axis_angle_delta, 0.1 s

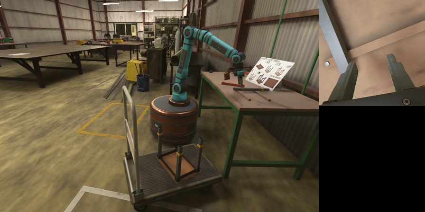R 536 -446 818, 25 -5 -97, -16 -99 1, 47. Base. Camera -163 -1858 1214, -1 91 -40, 100 1 1

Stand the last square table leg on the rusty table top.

position: 5.1 1.9 0.3; rotation: 0.16 0.96 0.24 10.4
base: 0.0 0.0 0.0
